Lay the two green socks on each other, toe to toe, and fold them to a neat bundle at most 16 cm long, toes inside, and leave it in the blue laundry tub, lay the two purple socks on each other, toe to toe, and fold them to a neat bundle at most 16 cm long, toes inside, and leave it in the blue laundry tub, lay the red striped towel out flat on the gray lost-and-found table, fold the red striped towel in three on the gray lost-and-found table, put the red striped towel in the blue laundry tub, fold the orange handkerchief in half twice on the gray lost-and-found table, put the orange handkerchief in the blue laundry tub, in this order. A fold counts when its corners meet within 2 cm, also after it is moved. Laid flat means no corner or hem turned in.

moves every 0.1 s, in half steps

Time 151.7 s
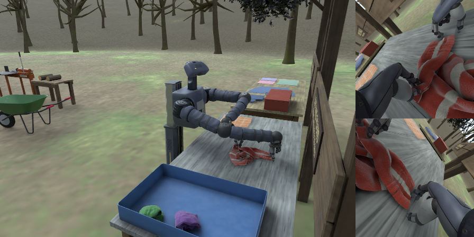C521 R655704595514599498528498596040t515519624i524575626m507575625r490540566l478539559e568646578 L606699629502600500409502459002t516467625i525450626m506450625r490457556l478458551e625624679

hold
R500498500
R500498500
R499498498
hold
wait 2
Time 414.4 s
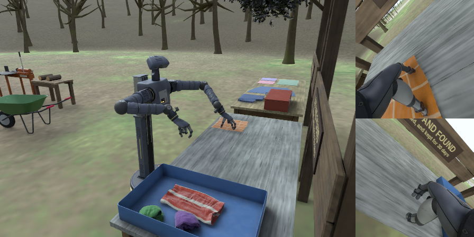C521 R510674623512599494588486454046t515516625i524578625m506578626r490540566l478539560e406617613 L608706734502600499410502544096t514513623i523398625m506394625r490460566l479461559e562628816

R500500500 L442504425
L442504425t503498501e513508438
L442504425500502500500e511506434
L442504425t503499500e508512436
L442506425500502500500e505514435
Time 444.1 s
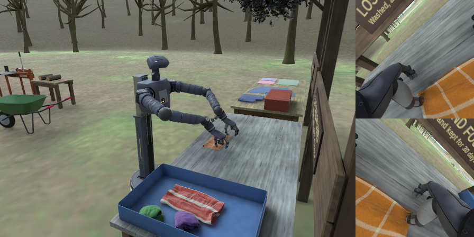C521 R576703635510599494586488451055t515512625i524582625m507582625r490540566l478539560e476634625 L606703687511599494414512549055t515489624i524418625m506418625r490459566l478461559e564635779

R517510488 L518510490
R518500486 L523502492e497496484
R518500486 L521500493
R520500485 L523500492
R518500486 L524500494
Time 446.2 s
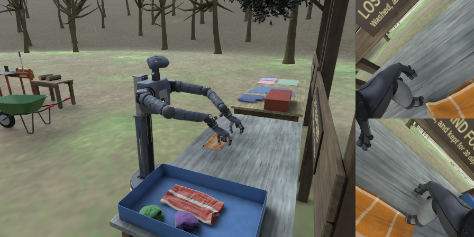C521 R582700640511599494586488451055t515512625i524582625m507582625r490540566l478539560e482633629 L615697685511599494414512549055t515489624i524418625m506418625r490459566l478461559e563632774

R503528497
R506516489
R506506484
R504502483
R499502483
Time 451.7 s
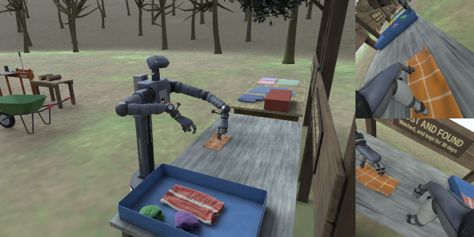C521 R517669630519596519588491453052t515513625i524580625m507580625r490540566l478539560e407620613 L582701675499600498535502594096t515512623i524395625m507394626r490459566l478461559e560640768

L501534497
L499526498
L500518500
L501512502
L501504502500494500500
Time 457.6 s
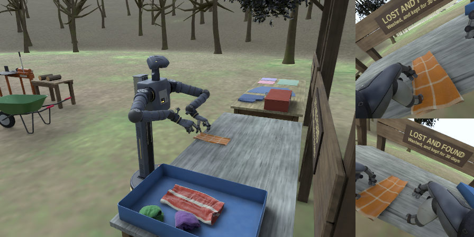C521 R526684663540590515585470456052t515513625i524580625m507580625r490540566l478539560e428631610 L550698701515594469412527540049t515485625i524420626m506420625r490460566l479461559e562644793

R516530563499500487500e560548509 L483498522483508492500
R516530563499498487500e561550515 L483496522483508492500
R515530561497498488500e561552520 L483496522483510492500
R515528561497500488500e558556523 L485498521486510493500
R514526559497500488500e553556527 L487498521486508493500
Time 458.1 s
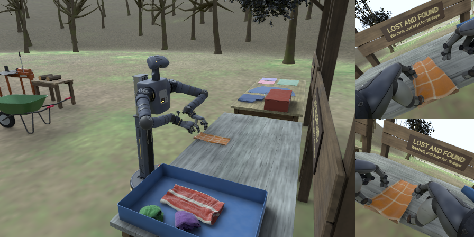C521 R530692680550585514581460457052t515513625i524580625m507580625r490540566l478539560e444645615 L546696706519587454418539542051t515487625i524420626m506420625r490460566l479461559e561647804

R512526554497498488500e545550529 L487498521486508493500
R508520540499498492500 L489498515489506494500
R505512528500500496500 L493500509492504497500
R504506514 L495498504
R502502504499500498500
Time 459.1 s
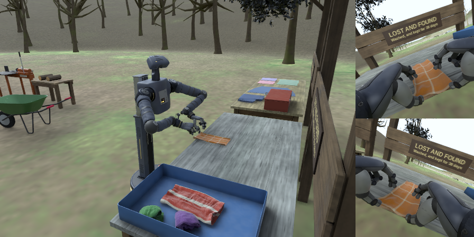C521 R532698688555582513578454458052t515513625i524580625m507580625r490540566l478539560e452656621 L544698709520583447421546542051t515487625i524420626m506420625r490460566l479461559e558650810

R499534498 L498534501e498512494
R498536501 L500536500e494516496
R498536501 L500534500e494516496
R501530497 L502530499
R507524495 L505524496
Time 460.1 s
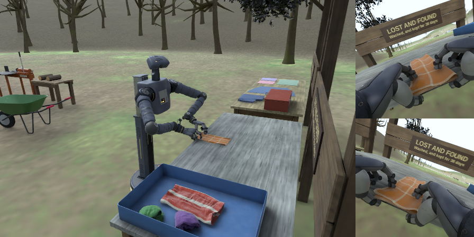C521 R536709686555582513578454458050t515514625i524580625m507579625r490540566l478539560e452659622 L547709707519583447421545542050t515486625i524421626m506421625r490460566l479461559e557653809

R500492500t500505500i500495500m500495500 L500492500i500505500
R498490501t500504500i500495500m500495500 L498490501t500495500i500506500m500504501
R498490501t500504500i500495500m500495500 L498490501t500496500i500506500m500504501
R498492501t500504500i500495500m500495500 L498490501t500496500i500506500m500505500
R498492501t500505500i500495500m500495500 L498490501t500495500i500506500m500506500
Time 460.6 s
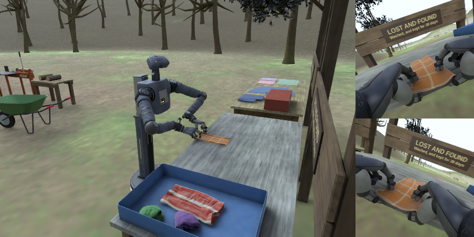C521 R535706686555583513579455458034t515521625i524571625m507570625r490540566l478539560e452658622 L547706707520583447421545542033t515478625i524431626m506429626r490460566l479461559e557653809

R500492500t500505500i500495500m500495500 L500492500t500495500i500506500m500506500
R500492500t500505500i500495500m500495500 L502494499t500495500i500506500m500506500
R502492499t500505500i500495500m500495500 L500494500t500495500i500506500m500506500e505490496
R502494499t500505500i500495500m500495500 L499494498t500495500i500506500m500506500e505492496
R500494500t500505500i500495500m500494500 L499494498t500495500i500506500m500506500
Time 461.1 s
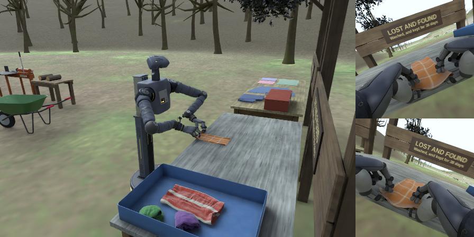C521 R536704686555583513579454458019t515529625i524563626m507562626r490540566l478539560e452657621 L547704707519583447421545542016t515470625i524440626m506438626r490460566l479461559e558651809

R500494500t500505500i500495500m500494500 L500494500t500494500i500507500m500506500
Rt499506500i500495500m500494500 L503494501t500494500i500507500m500506500
R500496500t499506500i500494500m500494500 L502496499t500494499i500507499m500506499
Rt500506500i500494500m500494500 Lt500494500i500507499m500506500
Rt500506500i500494500m500494500 L500498500t499495500i500506499m500506500
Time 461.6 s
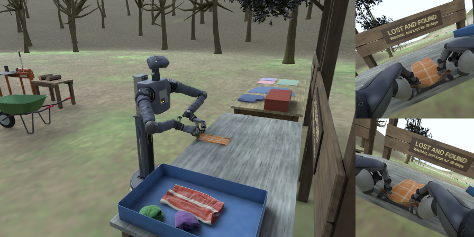C521 R536703686555582513579454458003t515536625i524555626m507554626r490540566l478539560e452657621 L548703707520583447421545542000t516463624i524449626m506447625r490460566l479461559e558651809

R500498500t500506500i500494500m500494500 L500498500t499495500m500505500
Rt500507499i500493499m500494499 L500498500t500492499m500506499
R500498500t500508499m499497499 L500498500t501489497i498505498m500505497
R500498500t501521493i497490496m498490494r500500499l501500499 L500498500t503474490i496511495m499512493r500500498l500499498
Rt503535484i495485493m497482489r500500497l501500497 L500498500t505461480i493517491m497519488r500500497l500500497
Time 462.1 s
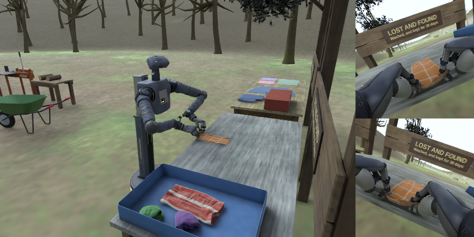C521 R536703686555582513578454458000t515537626i524549625m507552627r490540565l479539559e452656621 L548703707520583447421546542000t515462626i525453625m509450626r490460565l479461558e558650809

R500498500501500502500t506545475i493481490m497476485 L500498500t506457476i492519490m496520487
R504496498502500504500i495481490r500500497l501500497 L504496498502500504500i492517491r500500497l501500497
R508490494503500507500r500500497l501501497 L507490497506500508500m496520487r500500497
R516482491506500515500 L515482494508500514500l501499498
R519476490511500521500r500500497l500500498e519456488 L519476490510500519500r500500497l500500498
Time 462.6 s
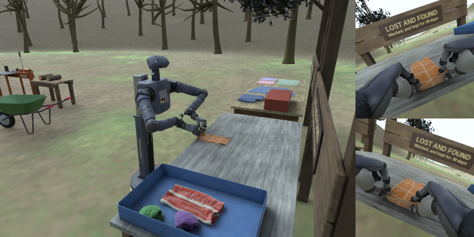C521 R538700685548586517582463456000t515537626i524549625m507552628r490540561l479540555e453653620 L550700706513586451418537544000t514460625i524453625m507450626r490460561l479460555e560647809

R521472489513500525500r500500497l500500498e521450487 L523472488512500523500l500500498
R524470485513500525500l500500498e519450490 L525470487515500524500r500499497l500500498
R523472488513500525500r500501498l500501498e517452488 L525470487515500524500l500499498
R521474489511500521500e519454494 L521474487512500523500r500499498
R516480491509500516500i494481491r499501498l500501499 L516480491508500518500i492518490r500499498l500499499
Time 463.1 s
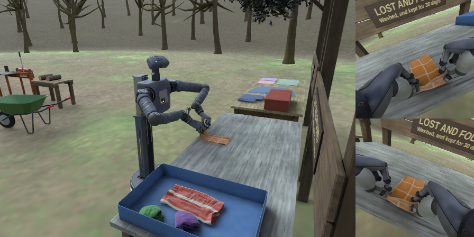C521 R543693682530592526587485453000t515537626i523549625m507552627r490541558l479540552e459640617 L555693703495592461413515547000t514460625i524453625m507450626r490459557l479460552e563633807

R511486495507500512500r499501499l500501499 L509486496505500511500l500499499
R504494498 L504494498504500505500r499499499
Rr500502499l500501499 L502498499r499498499
L500500500500500500500
L500500500
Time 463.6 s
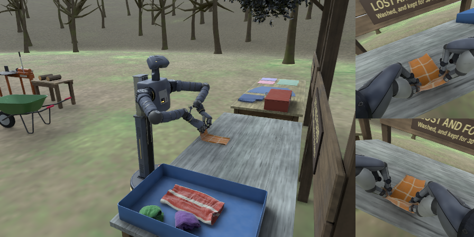C521 R544692682525592529588491453000t514537626i523548625m507552627r490543556l478542551e460637617 L556692702490592463412509547000t514459625i525453625m507450626r490457556l478459551e564631807

R502498499 L502498499
R507494495501502502500 L508494494500502500500e503484497
R515488489501504502500 L517490488501506502500e503480497
R531482480502508504500 L531482480504508505500e504474494
R543478473502510506500 L545478472504510505500e505470485
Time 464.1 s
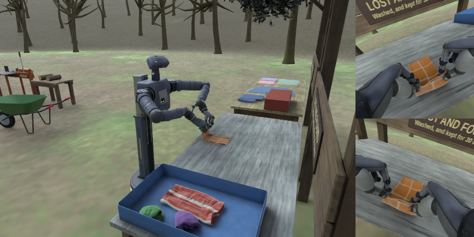C521 R548689679524592529586493450000t514537626i523548625m507552627r490543556l478542551e462635618 L560689700487593465414507550000t514459625i525453625m507450626r490457556l478459551e564627805

R551480467502508506500 L555480466502508506500e505468476
R556484463505506507500 L559486464503506507500
R556494463505502507500 L559492464505502507500
R556502463503500507500 L559502464505500507500
R556512463503500507500e528494514 L558512462503500507500e503494455
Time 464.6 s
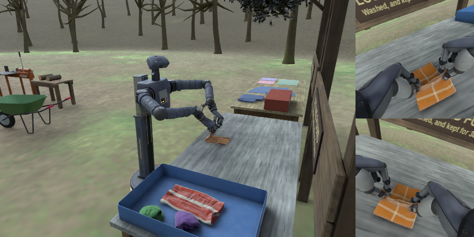C521 R565687669519593532584502446000t514537626i523548625m507552627r490543556l478542551e468631620 L577687689478593469416498554000t514459625i525453625m507449626r490457556l478459551e566621797

R554522464504500505500e529498516 L557520465502500506500e501500452
R551532465504500505500 L553530467504500505500
R546540470504502505500 L548540469504500505500
R540544472502502506500 L543544473504500505500
R536544476502500506500 L538544477504500505500
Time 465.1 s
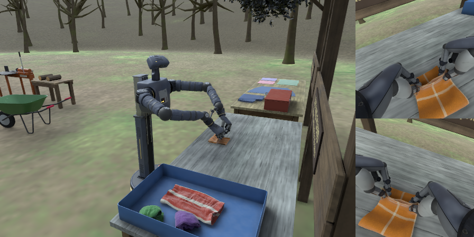C521 R577696661514592536584508446000t514537626i523548625m507552627r490543556l478542551e476634625 L589696681474593473416492554000t514459625i525453625m507449626r490457556l478459551e565624783

R525534483502500504500 L528534484502498504500
R515522489501500502500 L518522490501498502500
R507508495 L507510497
R502502499 L502502499500500500500
hold
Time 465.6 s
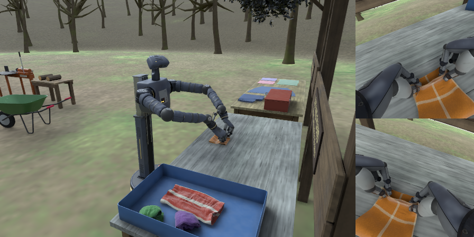C521 R581701658512592537584510447000t514537626i523548625m507552627r490543556l478542551e479637628 L594701678472592473416490554000t514459625i525453625m507449626r490457556l478459551e564629778

hold
R501502497 L499502503499500498500
R505504496499500498500 L500504504498500496500
R507504495498500496500 L500506504498500496500
R506504493496500495500t506544476i494483491m497477485 L502508504498500496500t506461478i492518491
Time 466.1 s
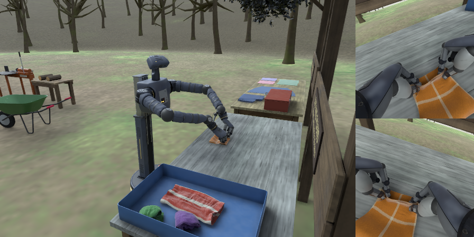C521 R582702658514592536584508447000t514537626i523548625m507552627r490543556l478542551e480637629 L594702679474592472416492554000t514459625i525452625m507449626r490457556l478459551e564629778

R506502493496500495500t504533484i497491495m498486490r500499502l500499501 L503506501497500497500t504473486i495509495m498512491r500501502l500501501
R505502496498500496500t502508495i500509501m500504497r500499504l501498505 L504502500496500495500t502497496i499493500m499495497r500503506l501502505
R505500496498500496500t500489499i501520502m499516498r500497507l500499506 L504500500498500494500t501514500i500482502m499483500r500502509l501503506e501496502
R504500494496500495500t500485499i500517500m499517499r500498508l501498507e500496500 L506500499498500494500t501519501i500482501m499482500r500501507l501501507e504494498
R505500496496500495500t499483501i499514499m499514500r500499505 L505498496496500495500t500518501i500483499r500500504
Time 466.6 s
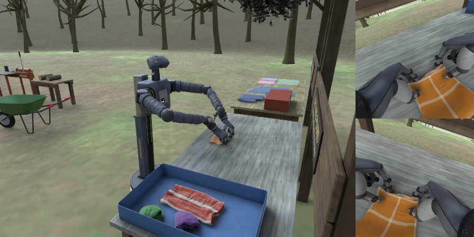C521 R584702656518593533584503446024t515528624i524566626m507567625r490540564l479539558e480638629 L595703678478593470416498554023t515472624i524435626m506433625r490459564l479461558e564629779

R506500498498500494500t500493500i499505499m499505500r500500502 L504500494t500508501i500493499m500495500r500500502
R506500498498500494500r500500501l500500501 L505502496498500496500l500500501
R505500496498500494500r500500501 L506502498498500494500t500499500i500501500
R506500498498500494500i500499500m500499500 L506502498496500495500
R506500498496500495500 L505500496496500495500
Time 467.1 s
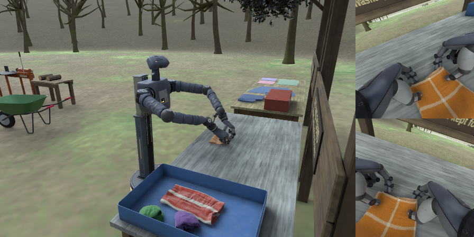C521 R585703655522593531584497446030t515524624i524569626m506570625r490540566l478539559e479639629 L597703677482593467416502554030t515476624i524431625m506430626r490459566l478461559e564630779

R506500498496500495500 L505498496498500494500
R505500496t500496500i500505500m500505500 L505500496498500494500t500505500i500496500m500496500
R508500492498500494500t500492500i500508500m500508500 L509500496496500495500t500508500i500492500m500492500
R511500491495500493500t500496500i500504500m500504500 L515500494495500493500t500504500i500496500m500496500
R516502487494500492500t500493500i500507500m500507500 L520500491494500492500t500507500i500493500m500493500
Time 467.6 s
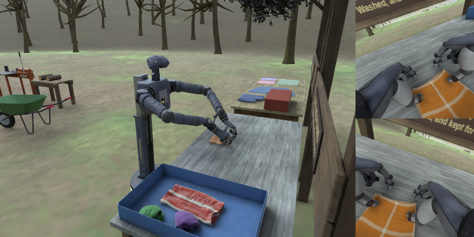C521 R588703653527592527584491447042t515519624i524575626m506575625r490540566l478539560e480640629 L600703675487592464416509554042t515481624i524425625m506424626r490459566l478461559e564632778

R521500482497502493500t500495500 L524502490495500493500
R522500480498502496500 L528500488t500505500
R521500478 L528498488499500498500
R518500477 L528498490
R519498479 L529498492e495494474
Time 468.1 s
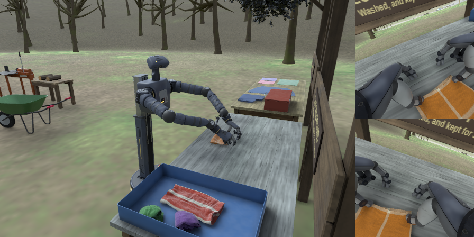C521 R594703647529592526583488446051t515514624i524580626m506580625r490540566l478539560e482641632 L607703673489592462417512554051t515487624i524420625m506420626r490459566l478461559e563633774

R518488481 L525488492
R514478483e510480504 L521476493
R510468487 L516470496
R507464495 L510466498
R504478498 L502478499
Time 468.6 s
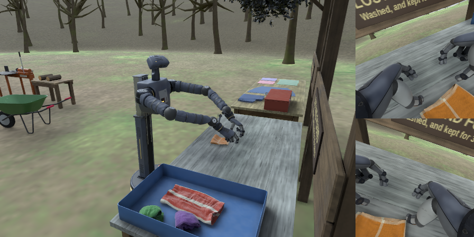C521 R597696644530592526583488446051t515514624i524580626m506580625r490540566l478539560e485636633 L612696671489592462417512554051t515487624i524420625m506420626r490459566l478461559e563630771

L500492500
R500500500
hold
R497498499 L498500501
R486494493 L490496502
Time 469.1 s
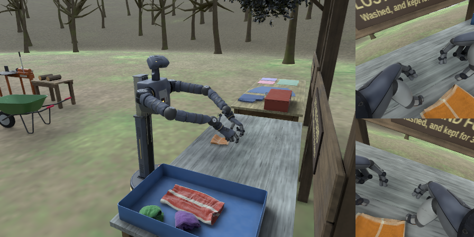C521 R597696644529592526583488446051t515514624i524580626m506580625r490540566l478539560e485636633 L612696671489592462417512554051t515487624i524420625m506420626r490459566l478461559e563630771

R473488483 L481492506
R454478469 L466486508
R437468459 L453482507
R426462453e425470447 L445482508506496498500e508474523
R423462452500498500500e421468451 L440486506509494496500e505476511
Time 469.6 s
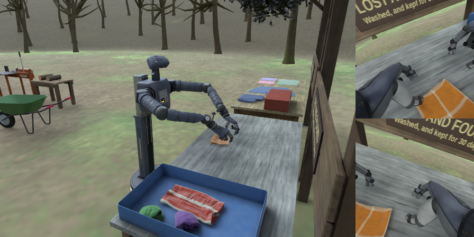C521 R581688634530592525583488446051t515514624i524580626m506580625r490540566l478539560e471631621 L600692673491593465416512552051t515487624i524420625m506420626r490459566l478461559e564625777

R423462452e424472459 L439490500515490494500
R423462452e417474464 L437496494523486492500
R420466460499498503500e418478470 L436496492527484491500
R416468471497498503500e420474475 L436498492526482489500
R412468487497498503500e418476481 L439498494524484490500
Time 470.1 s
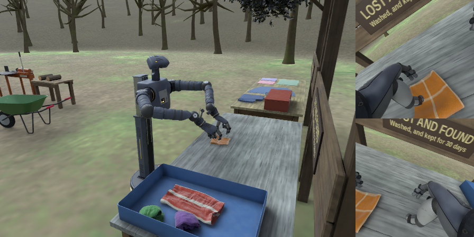C521 R559678623529593524584488447051t515514624i524580626m506580625r490540566l478539560e448624612 L583692672503599484410510542051t515487624i524420625m506420626r490459566l479461559e563619769

R409472502496496506500 L444502496523486492500
R407472507494494507500 L457498496519488494500
R408474509495494509500 L473500498513492495500
R411476510495494509500 L487500499506496498500
R418478511494496507500
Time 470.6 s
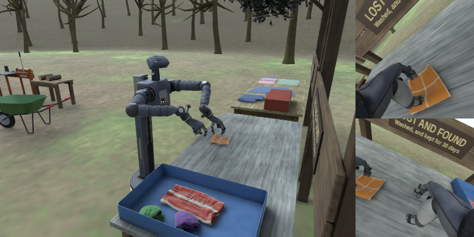C521 R536672624523595521587490451051t515514624i524580626m506580625r490540566l478539560e425621610 L575691672509600497407509536051t515487624i524420625m506420626r490459566l479461559e559617758

R439482509496496506500
R460490504
R483496501499498503500
hold
hold
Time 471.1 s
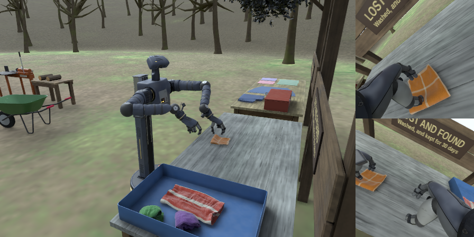C521 R526669625520596519588491453051t515514624i524580626m506580625r490540566l478539560e416620611 L575691672508600497407509536051t515487624i524420625m506420626r490459566l479461559e559617758

R500500500
L502500499
L511506495501502502500
L525514492502502506500
L538522488503502507500
L544526486503504507500
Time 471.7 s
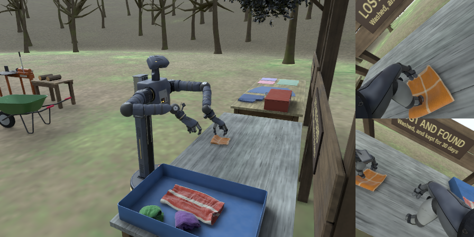C521 R526669625519596519588491453051t515514624i524580626m506580625r490540566l478539560e416620611 L580694671505600498407505537051t515487624i524420625m506420626r490459566l479461559e558620757

L530528489502504506500e495520487
L515530494e495518487
Re500494500 L506532498e496518495
L500530500e497518497
L500524500e497512497
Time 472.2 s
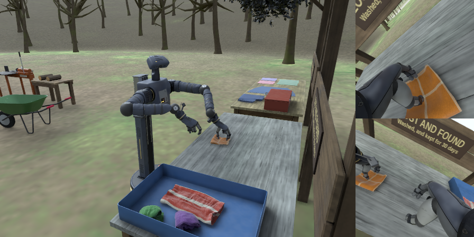C521 R526669625520596519588491453051t515514624i524580626m506580625r490540566l478539560e416619611 L585703669502600499408502539052t515487624i524420625m506420626r490459566l479461560e557625755

L497520503
L482508510
L465502519500502500500
L453498527500504500500
L448498531500504500500e511488521
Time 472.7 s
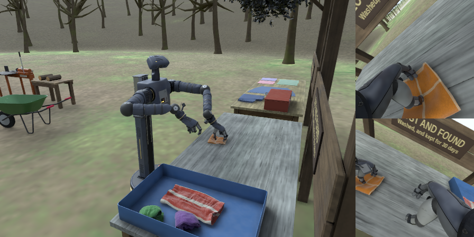C521 R526669625519596519588491453051t515514624i524580626m506580625r490540566l478539560e416620611 L578705673503600499408503540052t515487624i524420625m506420626r490459566l479461560e559625758

L445500530500504500500e509486522
L445502530501504502500e507486517
L445500528501506502500e506490515
L445500530e506494515
L445500530500504500500
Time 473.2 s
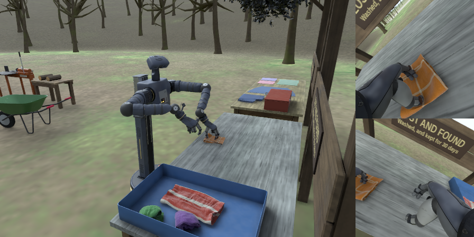C521 R526669625519596519588491453051t515514624i524580626m506580625r490540566l478539560e416620611 L563705681502600499410502544052t515487624i524420625m506420626r490459566l479461560e561622763

L447500529500506500500
L453500527
L460498524501502502500
L477490512501502502500
L494480502e500482500
